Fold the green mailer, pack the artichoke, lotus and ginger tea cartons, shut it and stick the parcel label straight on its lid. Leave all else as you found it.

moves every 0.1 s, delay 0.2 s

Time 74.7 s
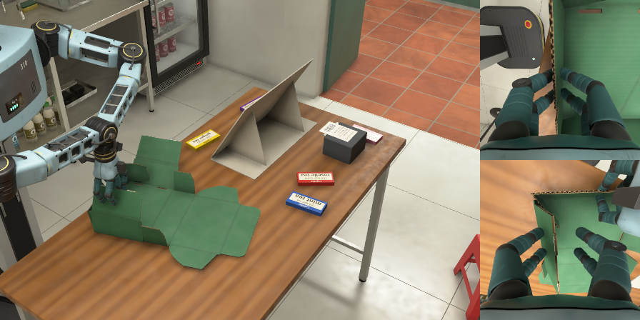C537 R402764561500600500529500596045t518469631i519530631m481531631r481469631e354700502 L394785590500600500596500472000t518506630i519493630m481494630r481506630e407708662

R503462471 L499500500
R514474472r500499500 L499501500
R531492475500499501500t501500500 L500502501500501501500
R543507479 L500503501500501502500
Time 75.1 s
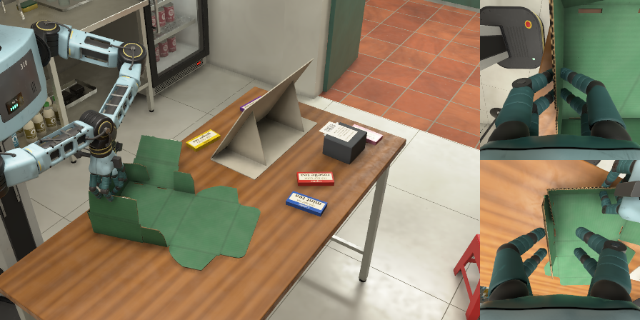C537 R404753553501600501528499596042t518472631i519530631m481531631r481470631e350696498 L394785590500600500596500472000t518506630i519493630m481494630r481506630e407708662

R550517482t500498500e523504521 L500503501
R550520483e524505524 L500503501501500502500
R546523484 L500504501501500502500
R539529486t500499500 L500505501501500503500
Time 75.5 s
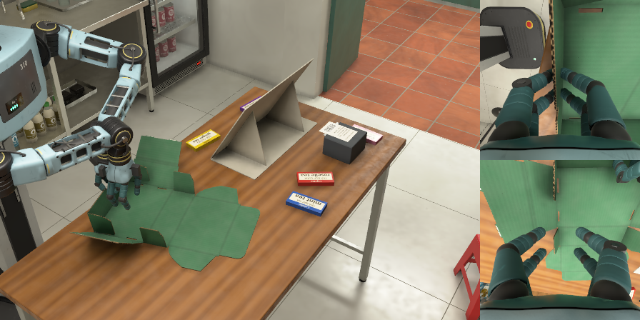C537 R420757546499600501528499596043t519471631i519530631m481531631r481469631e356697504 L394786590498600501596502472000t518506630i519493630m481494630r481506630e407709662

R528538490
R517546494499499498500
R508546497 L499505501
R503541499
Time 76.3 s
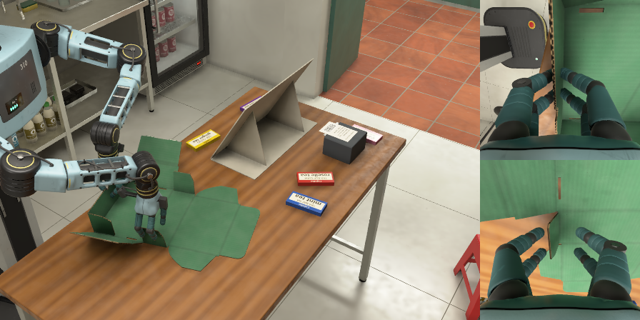C537 R432780542500600500527500596044t519470631i519530631m481531631r481469631e363708515 L394786590496600501596504472000t518506630i519493630m481494630r481506630e406709662

hold
hold
hold
R500500500
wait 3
Rm500489500r500510501
Rm500483496r500517496
Rm500483496r500517496
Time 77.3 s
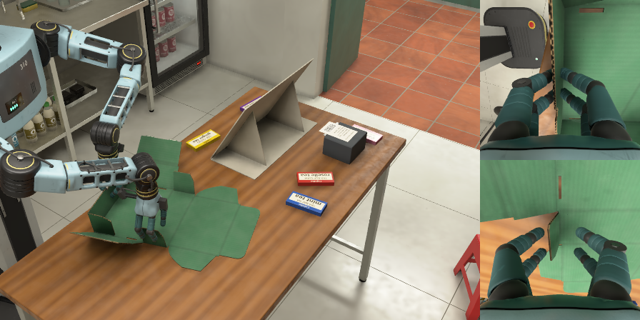C537 R432780541500600500527500596044t519470631i519530631m481531631r481470631e363708515 L394786590496600501596504472000t518506630i519493630m481494630r481506630e406709662

Rm500483495r500517495
Rm500484493r500516493
Rm500485493r500515493
Rm500486493r500514493
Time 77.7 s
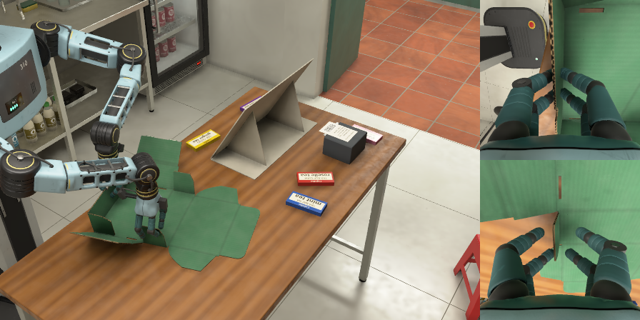C537 R432780541500600500527500596044t519470631i519530631m481512628r481488627e363708515 L394786590496600501596504472000t518506630i519493630m481494630r481506630e406709662

Rm500485492r500515492 Lt501477487i500540463m500539464r500462468
Rm500485491r500515491
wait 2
R491495502
R483491504e492493486
R475489505
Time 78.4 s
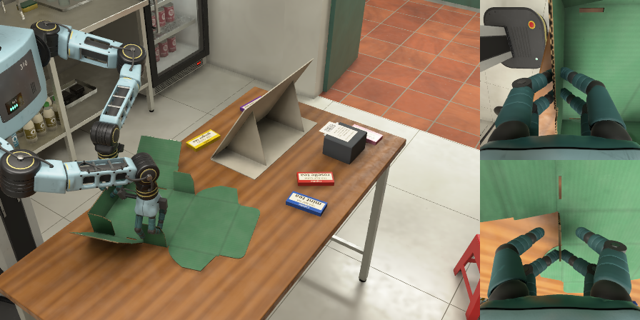C537 R432780541500600500527500596044t519470631i519530631m481507625r481493625e362708514 L394786590496600501596504472000t519506630i519494630m481494630r481506630e406709662

R473491506
R472494507
R472497507
R471501507 Li500538465r500463469
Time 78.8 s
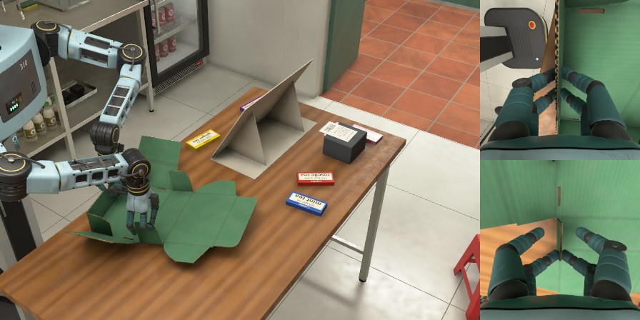C537 R425777543501600500527500596044t519470631i519530631m481507625r481493625e357705507 L394786590496600501596505471000t519506631i519494630m481493630r481505630e406709662

R472504507
R477505506
R485506504
R492506502
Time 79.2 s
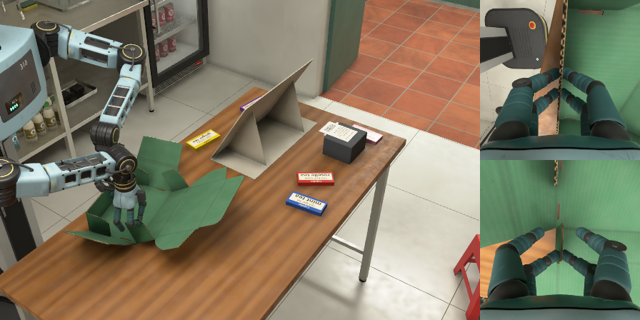C537 R416776545502600500527500596044t519470631i519530631m481507625r481494624e353705502 L394786590496600501596505471000t519507631i519495629m481493630r481505630e406709662

hold
hold
hold
R490509500 L500505501499499499500
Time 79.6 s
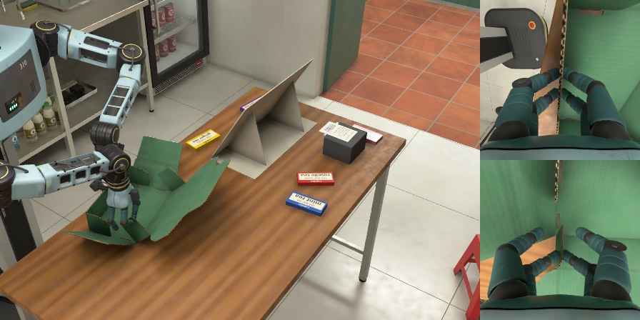C537 R413777546501600500527500596044t519470631i519530631m481507625r481494624e352705502 L394786590496600501596505471000t519507631i519495629m481493630r481505630e406709662

R481513501 L499505501499499498500
R475518501 L499505501499499497500
R475521501e491505494
R478524500 L500505501499499498500
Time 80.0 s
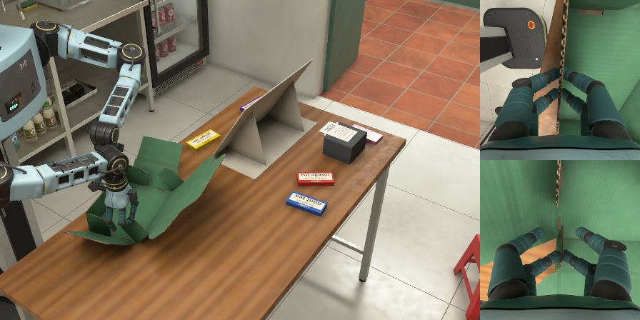C537 R409778546502600500527499596044t519470631i519530631m481508625r481495623e349706500 L394786590497600501596503471000t519507631i519495629m481493630r481505630e406709662

R481525499 L500505501
R488520499
R494514499
L501505500500499500500
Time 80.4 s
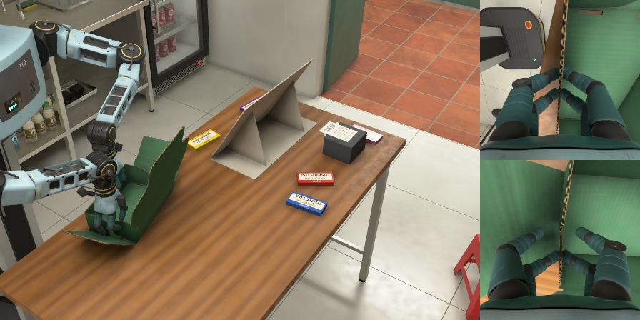C537 R401784547502600500527499596044t519470631i519530631m481508625r481494623e346708498 L393786590500600500596500471000t519507631i519495629m481493630r481505630e406709662

hold
Li500537467
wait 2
Rt500517500i500490501
Rt500520498i500483496
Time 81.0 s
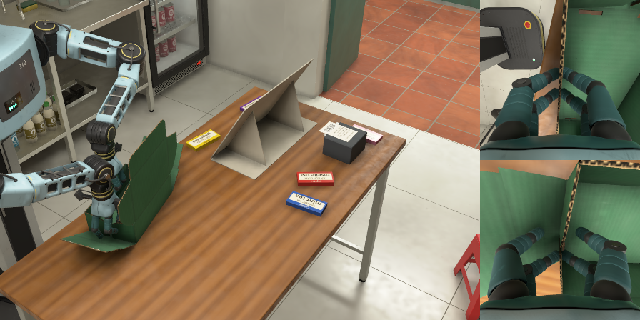C537 R400786547501600500527499596044t519470631i519530631m481508625r481494623e346708498 L393786590500600500596500471000t519507631i519495629m481493630r481505630e406708662

Rt500521497i500483496
Rt500520495i500483495
Ri500485495
Ri500487496 Lt500475486m500540464
